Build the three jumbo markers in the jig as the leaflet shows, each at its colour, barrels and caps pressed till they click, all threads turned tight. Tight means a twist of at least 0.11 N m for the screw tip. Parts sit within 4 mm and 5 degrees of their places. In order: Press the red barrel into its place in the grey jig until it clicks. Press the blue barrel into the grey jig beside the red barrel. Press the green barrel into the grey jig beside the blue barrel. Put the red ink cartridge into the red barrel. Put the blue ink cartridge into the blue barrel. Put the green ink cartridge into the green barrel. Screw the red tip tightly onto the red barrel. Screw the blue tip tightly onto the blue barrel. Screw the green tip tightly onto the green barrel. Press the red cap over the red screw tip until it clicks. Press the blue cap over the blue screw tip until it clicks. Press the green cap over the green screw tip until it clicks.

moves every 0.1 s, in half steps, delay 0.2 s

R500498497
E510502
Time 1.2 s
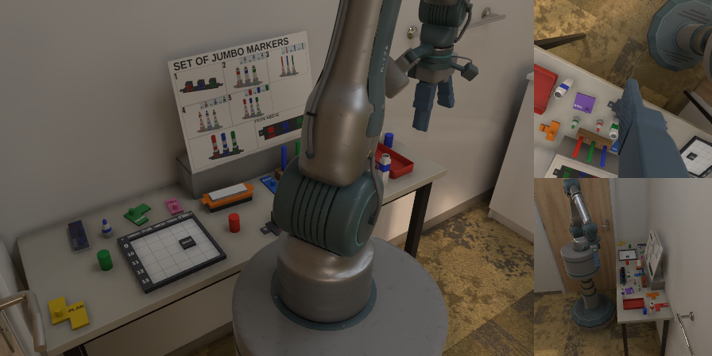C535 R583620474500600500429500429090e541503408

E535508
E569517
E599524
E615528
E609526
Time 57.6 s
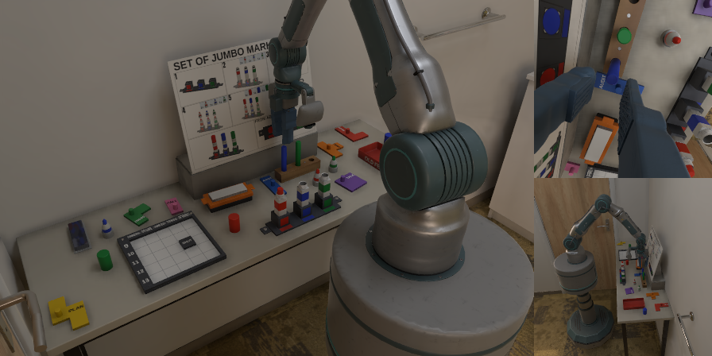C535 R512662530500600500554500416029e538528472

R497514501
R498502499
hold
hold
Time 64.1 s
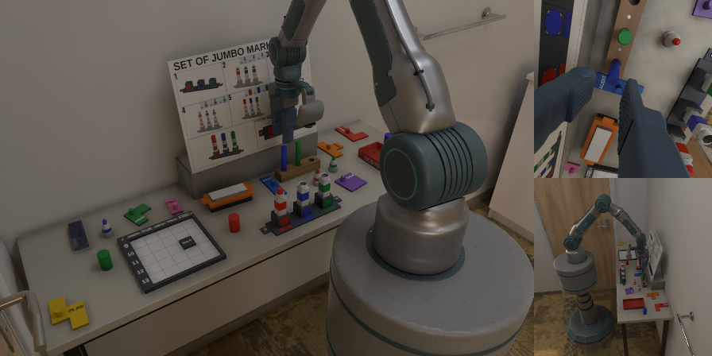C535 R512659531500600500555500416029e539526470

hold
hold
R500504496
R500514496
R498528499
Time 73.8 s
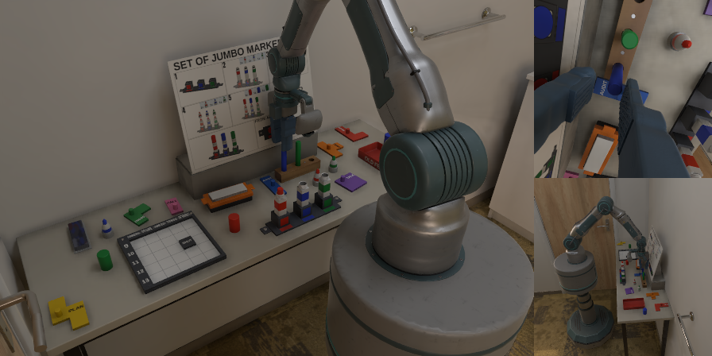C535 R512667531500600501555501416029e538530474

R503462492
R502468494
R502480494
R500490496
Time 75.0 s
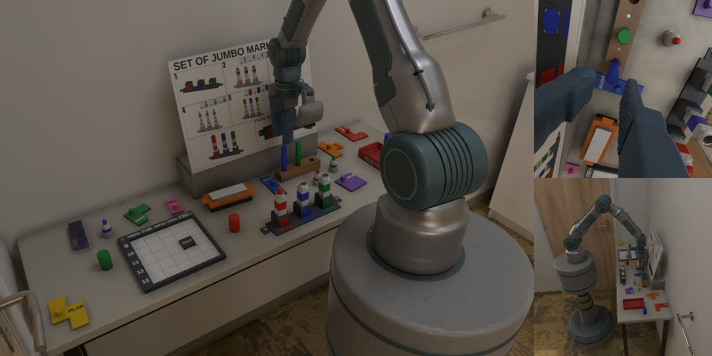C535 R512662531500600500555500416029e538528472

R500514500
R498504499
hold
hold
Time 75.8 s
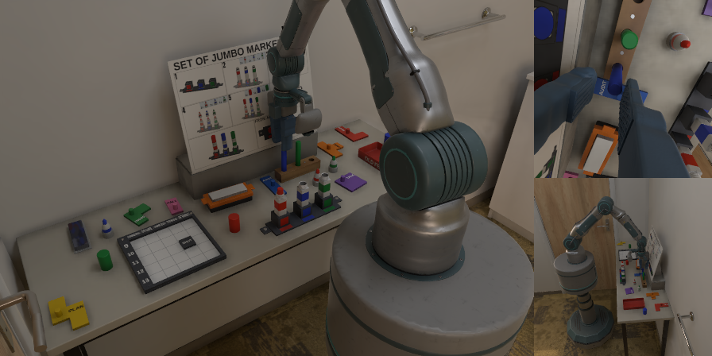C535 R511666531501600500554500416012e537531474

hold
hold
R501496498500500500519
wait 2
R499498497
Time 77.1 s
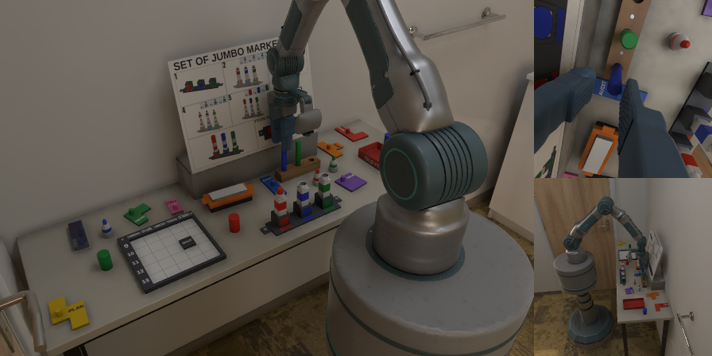C535 R512666531501600500554499416029e537530474

R504462493
R504466493
R500478496
hold
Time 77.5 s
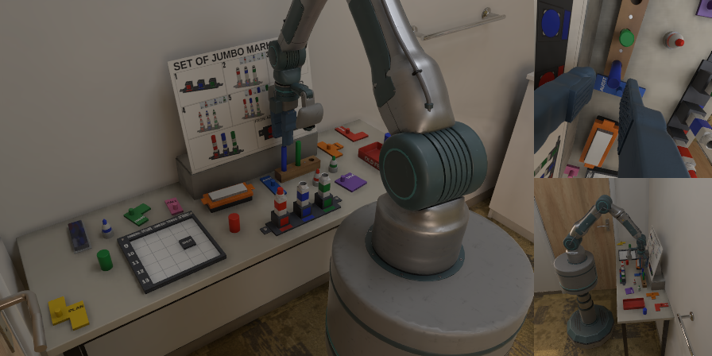C535 R512661531500600500555500416029e539526471

hold
hold
hold
R500510496
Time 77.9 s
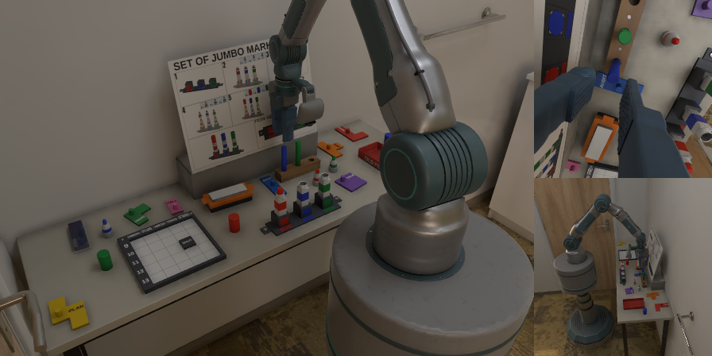C535 R512659531500600500555500416029e539526470

R500524496
R498542499
R496546502
R496540502501500498500
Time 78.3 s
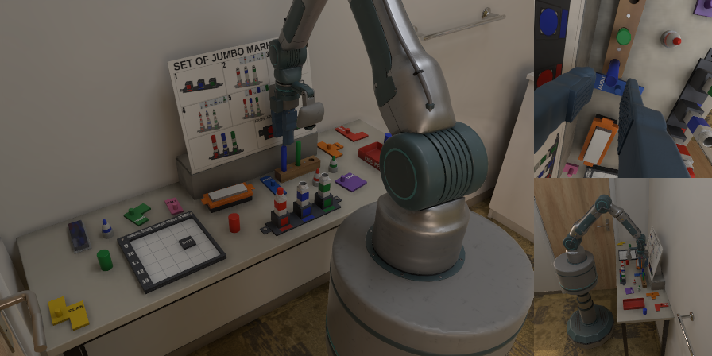C535 R512665531500600500554500416029e538529473

R497524501
hold
hold
hold
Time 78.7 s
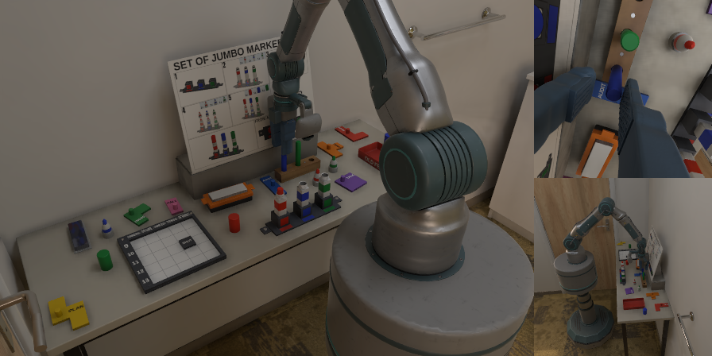C535 R512670531500600500554500416029e536532476

R501498498500500500481
hold
hold
R499498497
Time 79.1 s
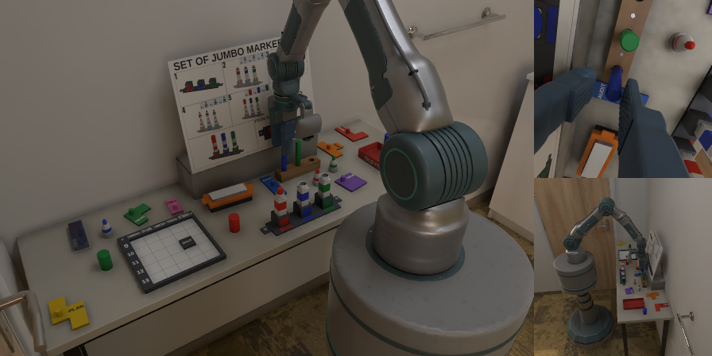C535 R512670531500600500554500416015e537533476

hold
R499498497500500500496
R499498497500500500505
hold
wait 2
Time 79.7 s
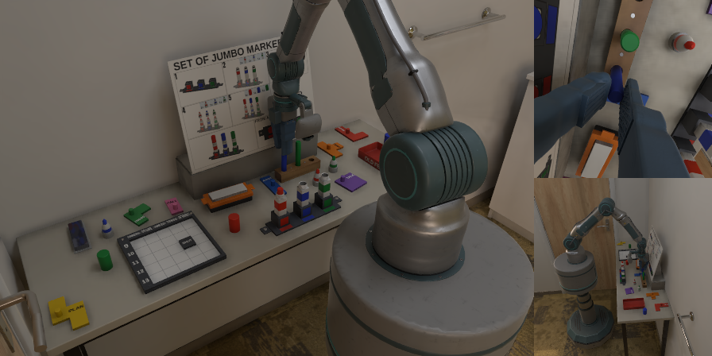C535 R512670531501600500554499416014e536533476

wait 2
R501486498
R499470497
R500444496
R503424488
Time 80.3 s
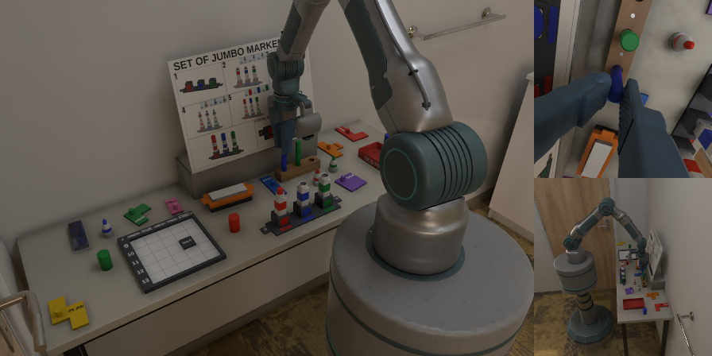C535 R512668531501600500554500416014e537531475

R510418462
R516424434
R521438411
R525448402
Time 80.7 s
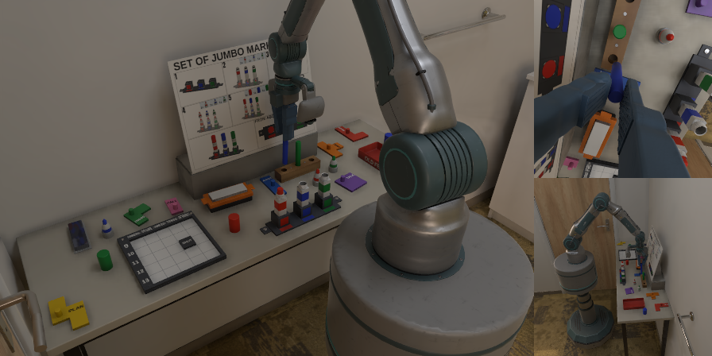C535 R513653525500600501554500416014e541520464

R525454398497500498500
R524454399
R524454399
R525460402
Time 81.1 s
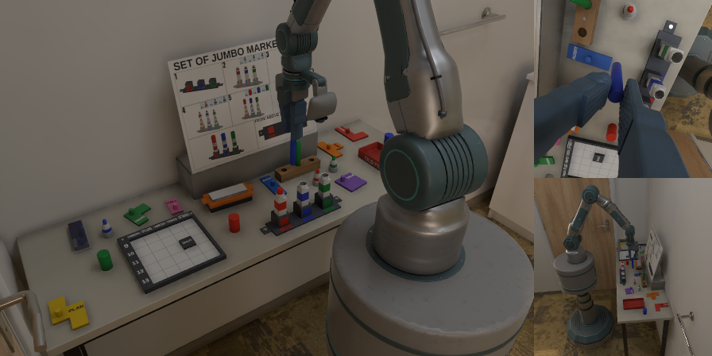C535 R519644505501600500554500416014e547509448

R520482420496500500500
R514508445
R507522474
R502520489
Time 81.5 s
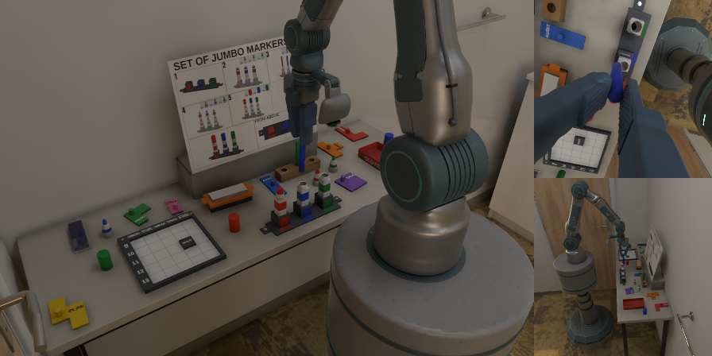C535 R523640490501600499554499416014e551504436

hold
hold
hold
hold
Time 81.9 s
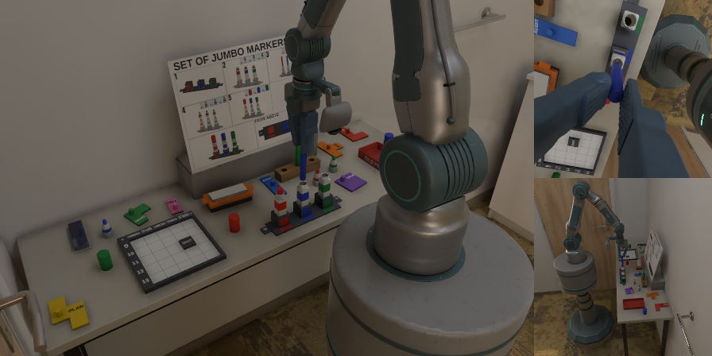C535 R523643489501600498554498416014e550504437

hold
R500504500499500497500
R500510500
R500516500499500497500
R500518500
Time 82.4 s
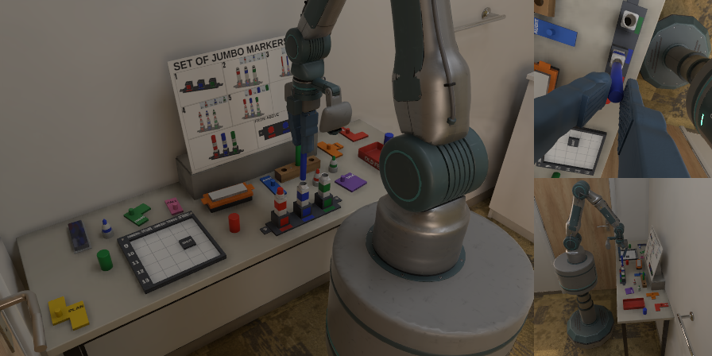C535 R523643489502600498554497416014e549505439

R501522498
R499528497
R499538497
R501548498
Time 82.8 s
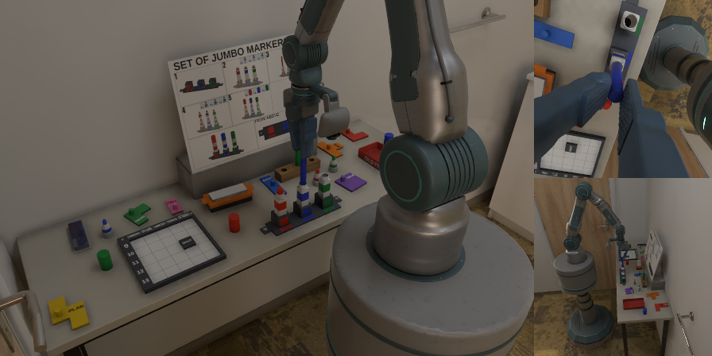C535 R523649489503600498554496416014e547507443

R502552497
R502552497500500500500
R500550496
R499548497
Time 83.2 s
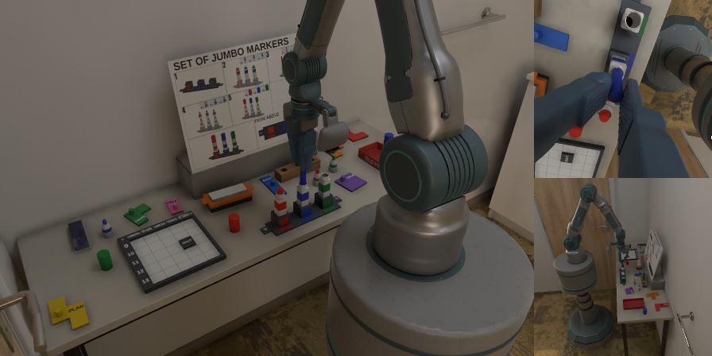C535 R523658489503600497554496416014e543512451

R501534498
R501520498
hold
hold
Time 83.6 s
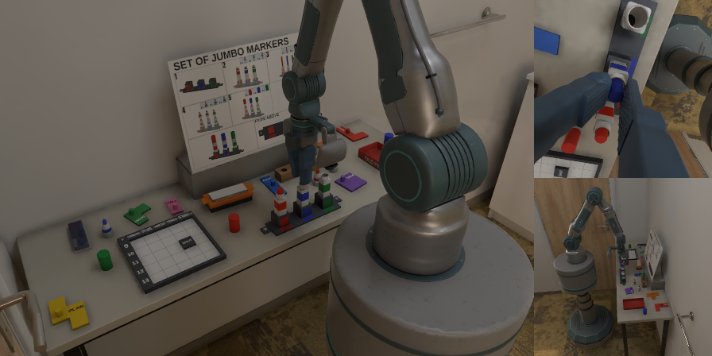C535 R523667489503600497554496416014e540516457

hold
R501498498500500500513
hold
hold
hold
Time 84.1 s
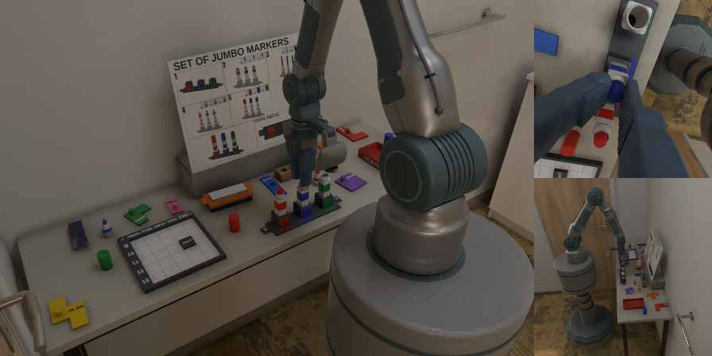C535 R523667489503600497554496416014e540516457

hold
hold
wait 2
R502490494
R503478492
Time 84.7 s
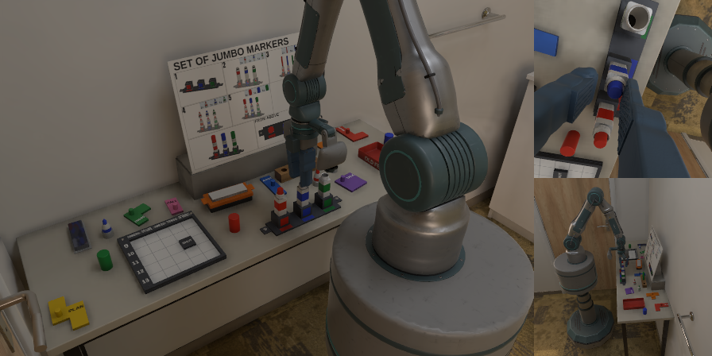C535 R523667489503600497554496416027e540516457

R502458497
R501444510
R501450546
R500466581502500501500
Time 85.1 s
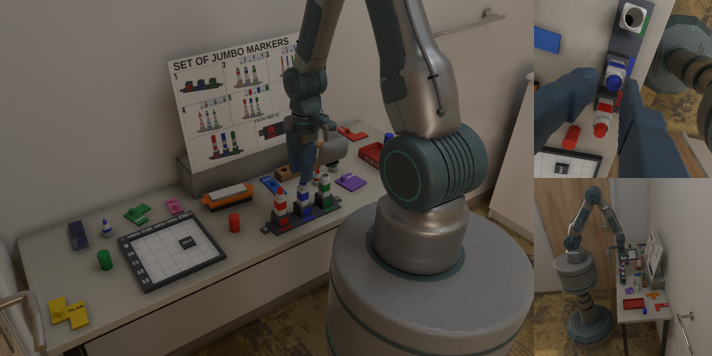C535 R523660489503600498554496416027e543512452

R501484605
R501494610502498501500
R501498610503498502500
R501498608
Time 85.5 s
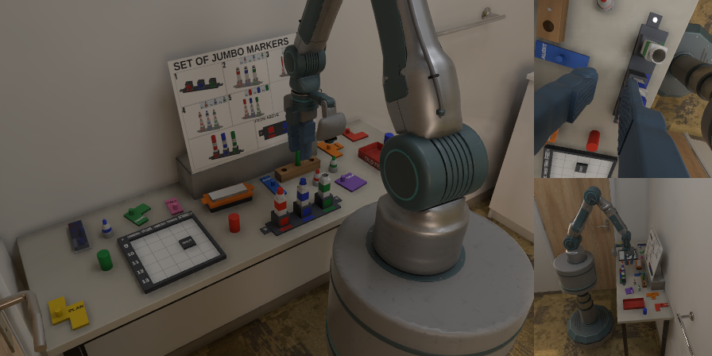C535 R523656508502600498555497416027e545515458

R501496608503500502500
R500500603503500502500
R499516578
R499532549504500501500
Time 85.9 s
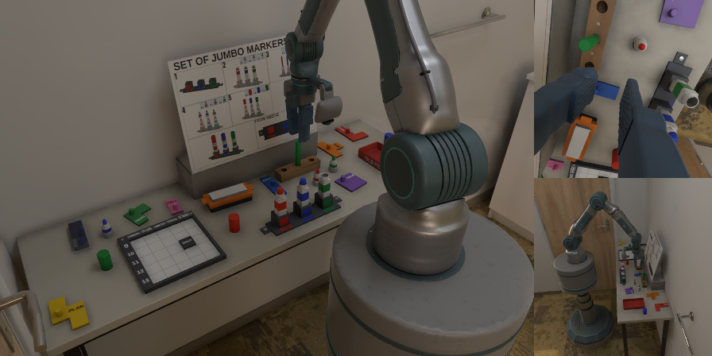C535 R523656530501600499555498417027e545523469

R498532521
R499520504
R502508497
hold
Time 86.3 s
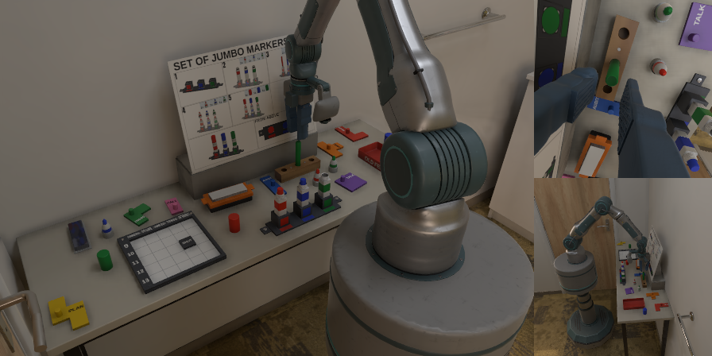C535 R523662537500600500555500417027e544529475

R499498497
hold
hold
R499506497500502500500
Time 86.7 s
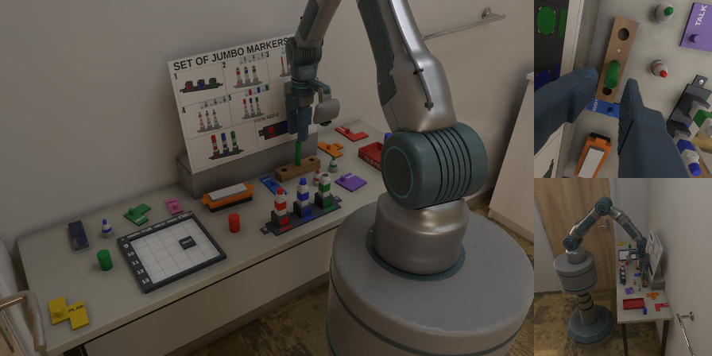C535 R523663537500600500555500417027e544529475

R498514499
R497526501
R496530502502500501500
R497528501
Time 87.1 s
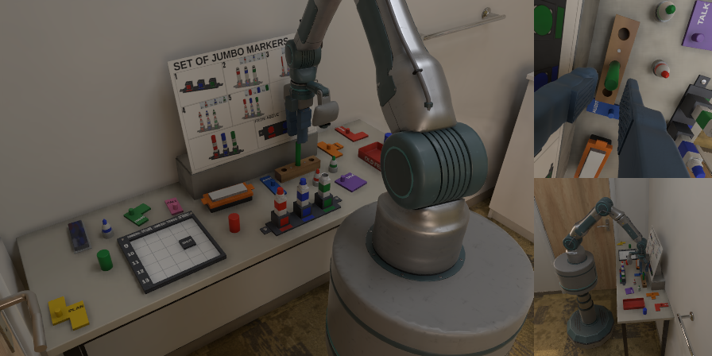C535 R522666538500600500554500416027e543531477

R497516501
hold
hold
hold
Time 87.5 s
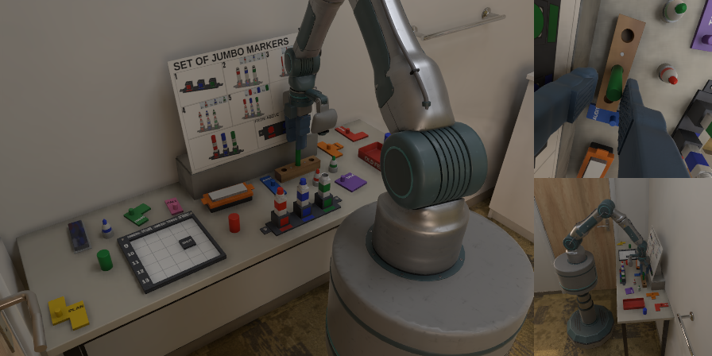C535 R522670538500600500554500416027e543534479

R501498498500500500483
hold
hold
hold
hold
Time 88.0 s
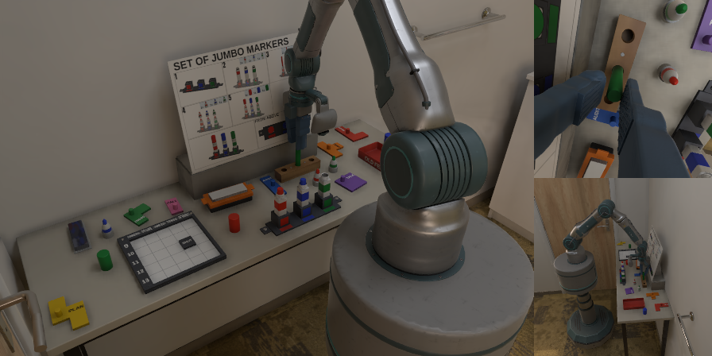C535 R522670538500600500554500416015e543534479

R499498497500500500496
R499498497500500500505
hold
hold
hold
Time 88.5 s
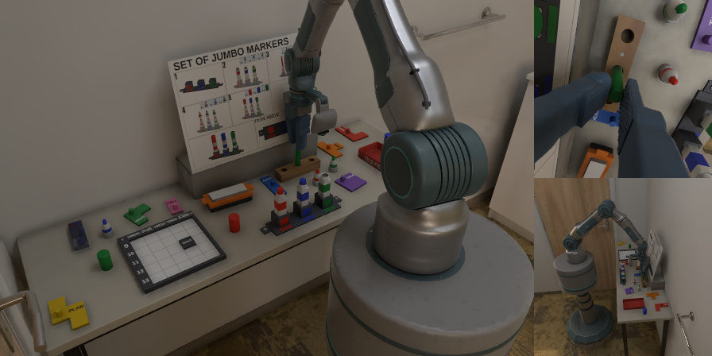C535 R522670538500600500554500416014e542534479

hold
R499486497
R499470497
R500444496
R505426489
R513418465
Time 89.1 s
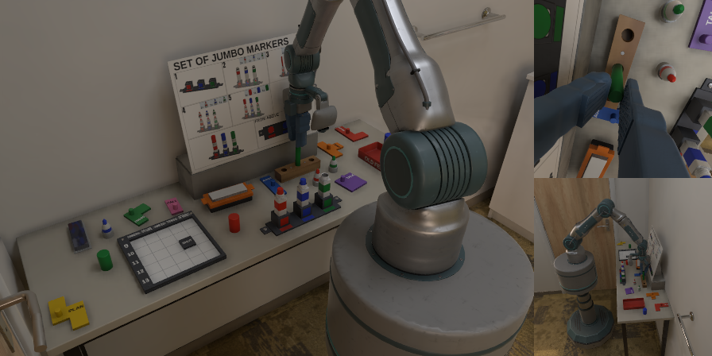C535 R522665538500600500554500416014e543531477

R523424439
R530436417
R535448408
R537454402497500498500
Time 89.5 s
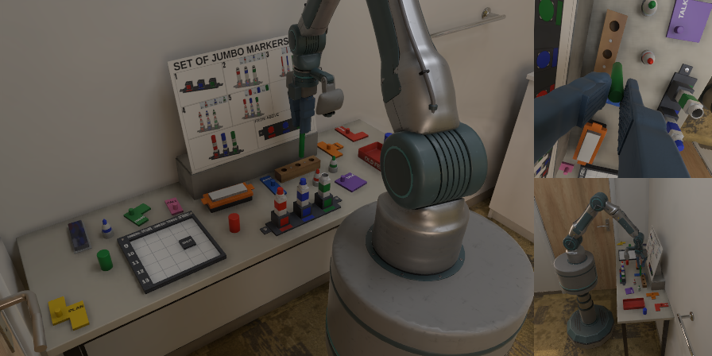C535 R526650528500600501554501416014e548518464

R537454402
R537454402
R535460408
R529484426
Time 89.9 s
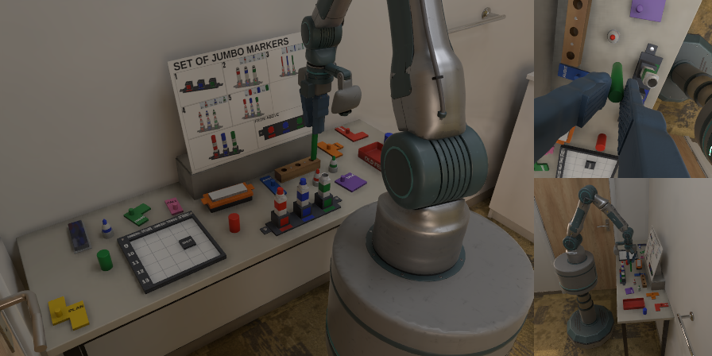C535 R533641509500600500554500416014e554508447

R519508448497500498500
R509522475
R502518489
R500510496
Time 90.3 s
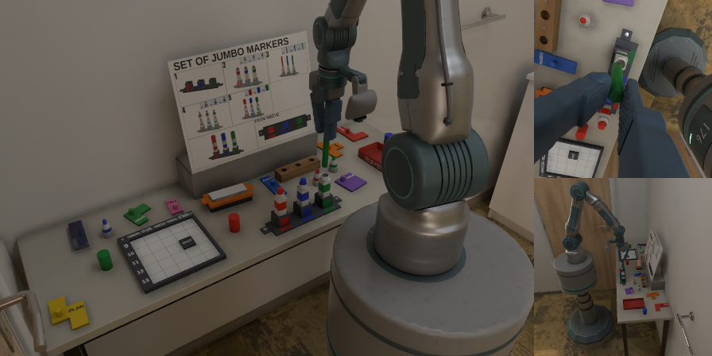C535 R538641498501600499554499416014e556505441

hold
hold
hold
R499504497
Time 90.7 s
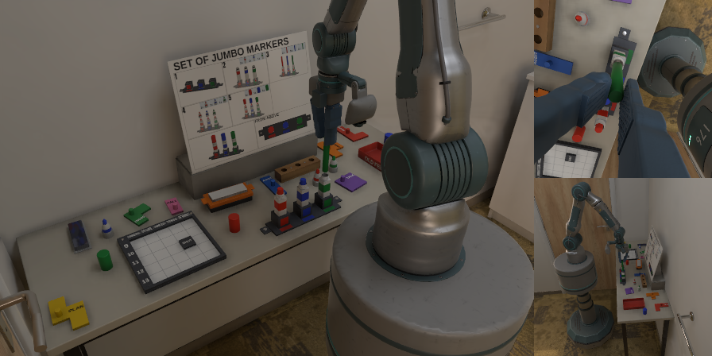C535 R538643498501600499554498416014e556505442

R499512497498500499500
R499518497
R501522498
R501532498
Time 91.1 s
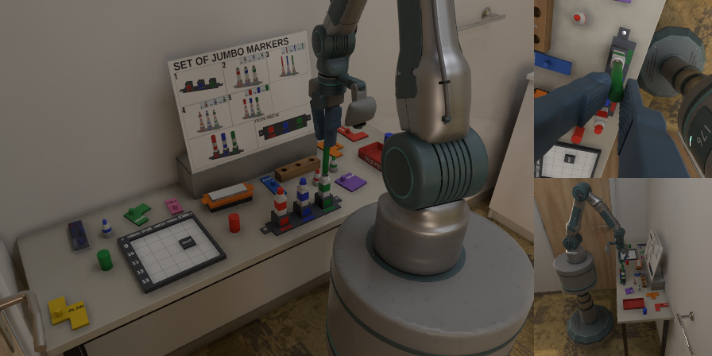C535 R537645498502600498554497416014e555506444

R499546497
R499556497
R499560497
R502560497
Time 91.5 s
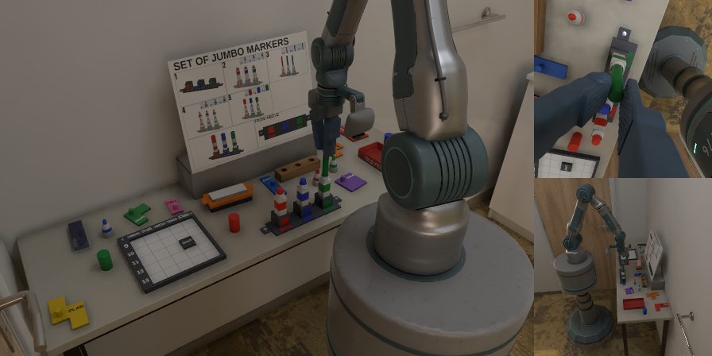C535 R537654498502600498554497416014e552510451

R502556497
R499542497
R499524497
R499510497
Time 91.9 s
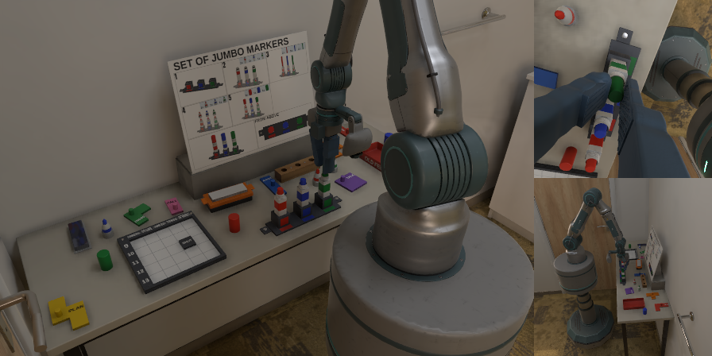C535 R538666498502600498554497416014e550516461

hold
hold
hold
R499496497500500500513
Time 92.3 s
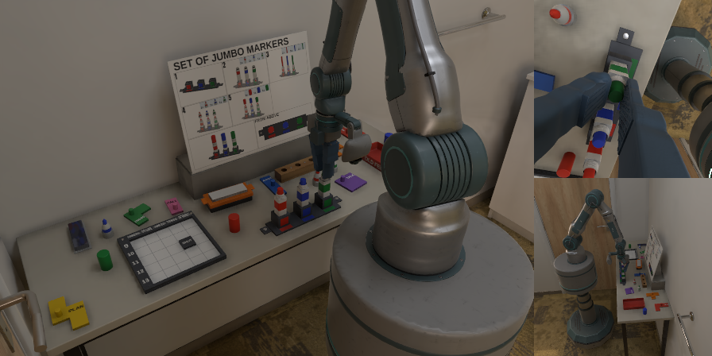C535 R537667498502600498554497416014e549517462

hold
hold
hold
hold
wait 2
